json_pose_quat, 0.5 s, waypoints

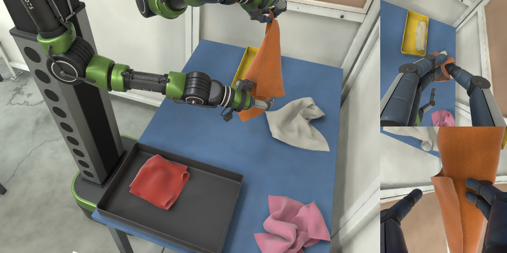R 624 20 240, 43 81 -41, -88 47 -1, 69, tips 0 -44 145, 12 43 146, -12 43 146. L 602 64 480, 26 68 -68, 94 -1 35, 0, tips 0 6 145, 12 -3 146, -12 -4 148. Base. Camera 682 -713 892, -24 61 -75, 93 37 0
{"right": {"position": [0.624, 0.020, 0.240], "rotation": [0.466, -0.435, 0.718, 0.278], "gripper": 0.069, "thumb": [0.000, -0.044, 0.145], "index": [0.012, 0.043, 0.146], "middle": [-0.012, 0.043, 0.146]}, "left": {"position": [0.602, 0.064, 0.480], "rotation": [0.136, -0.602, -0.692, -0.375], "gripper": 0.000, "thumb": [0.000, 0.006, 0.145], "index": [0.012, -0.003, 0.146], "middle": [-0.012, -0.004, 0.148]}, "base": [0.000, 0.000, 0.000]}

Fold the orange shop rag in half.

{"right": {"position": [0.619, 0.066, 0.240], "gripper": 0.070}, "left": {"thumb": [0.000, -0.017, 0.133], "index": [0.012, 0.012, 0.138], "middle": [-0.012, 0.016, 0.137]}}
